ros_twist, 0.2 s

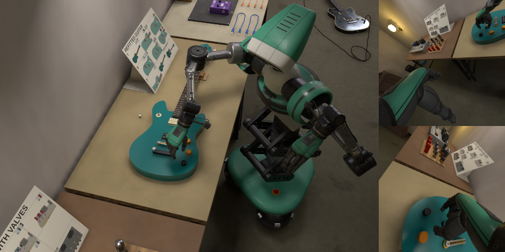R 647 44 92, 1 -2 -100, 94 35 0, 25, tips 15 19 124, 15 76 125, 6 44 74, -10 40 65, -21 39 59. L 337 416 258, 0 0 -100, -100 0 0, 96, tips 15 12 123, 21 -106 124, 4 -106 125, -13 -107 122, -28 -104 102. Base. Camera 1082 996 1400, -31 -60 -74, -87 49 -3

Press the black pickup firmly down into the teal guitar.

right_twist: {linear: {x: 0.021, y: -0.179, z: 0.006}, angular: {x: 0.01, y: -0.02, z: -0.88}}
right_gripper: {position: 0.045}
right_thumb: {thumb_x: 0.000, thumb_y: -0.046, thumb_z: 0.000}
right_index: {index_x: 0.001, index_y: 0.045, index_z: 0.000}
right_middle: {middle_x: 0.000, middle_y: 0.000, middle_z: 0.000}
right_ring: {ring_x: 0.000, ring_y: 0.000, ring_z: 0.000}
right_little: {little_x: 0.000, little_y: 0.000, little_z: 0.000}
left_twist: {linear: {x: 0.000, y: 0.000, z: 0.000}, angular: {x: 0.00, y: 0.00, z: 0.00}}
left_gripper: {position: 0.096}
left_thumb: {thumb_x: 0.000, thumb_y: 0.000, thumb_z: 0.000}
left_index: {index_x: 0.000, index_y: 0.000, index_z: 0.000}
left_middle: {middle_x: 0.000, middle_y: 0.000, middle_z: 0.000}
left_ring: {ring_x: 0.000, ring_y: 0.000, ring_z: 0.000}
left_little: {little_x: 0.000, little_y: 0.000, little_z: 0.000}
cmd_vel: {linear: {x: 0.000, y: 0.000}, angular: {z: 0.00}}
